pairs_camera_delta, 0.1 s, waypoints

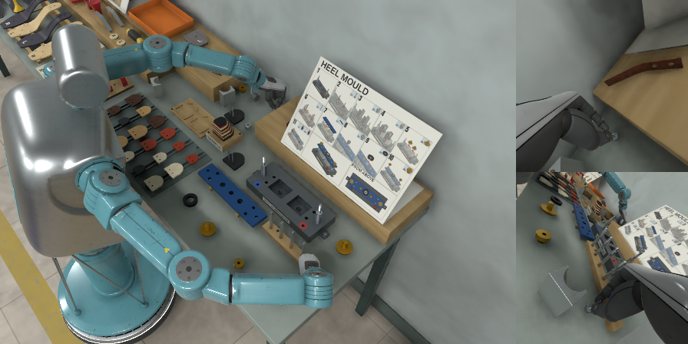R 124 289 1230, 1 60 80, 7 -80 60, 0, tips 15 39 125, 16 56 126, 6 44 73. L 62 -239 1658, 4 61 79, -90 37 -24, 0, tips 15 -39 124, 16 -56 125, 6 -44 72. Base. Camera 1176, -1 -63 -78

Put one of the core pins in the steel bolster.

R: position x=+0 y=+0 z=-1 grip=+1 thumb thumb_x=+0 thumb_y=+3 thumb_z=-1 index index_x=+0 index_y=-1 index_z=+0 middle middle_x=+0 middle_y=-1 middle_z=-2 | L: position x=+0 y=+0 z=+0 rotation rx=-0.5 ry=+0.0 rz=+0.0 thumb thumb_x=+0 thumb_y=-3 thumb_z=-1 index index_x=+0 index_y=+3 index_z=+0 middle middle_x=+0 middle_y=+0 middle_z=-2
